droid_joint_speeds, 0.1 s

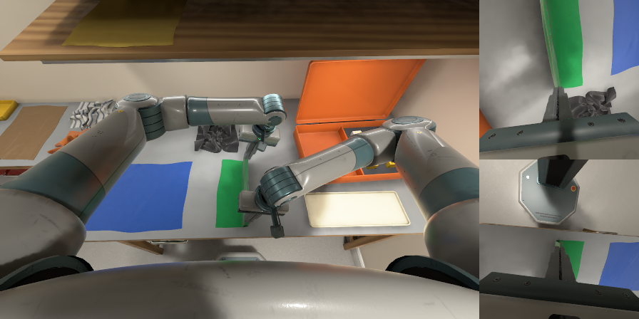R joints 62 27 -105 139 48 -79 116, 303 -31 885, -1 23 -97, 1 97 23, 2. L joints 68 4 -92 88 63 -99 83, 545 -33 885, 5 23 -97, 2 97 23, 2. Torso joints 826. Base. Head 0 58. Camera 125 -1 1536, 53 0 -85, 0 -100 0

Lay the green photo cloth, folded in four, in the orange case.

[-0.10, 0.32, -0.10, 0.00, -0.26, 0.34, -0.21, 1.00, -0.04, -0.28, -0.09, -0.41, 0.00, -0.04, -0.08, 1.00, 0.001, 0.000, 0.000, 0.00, 0.00, 0.00]
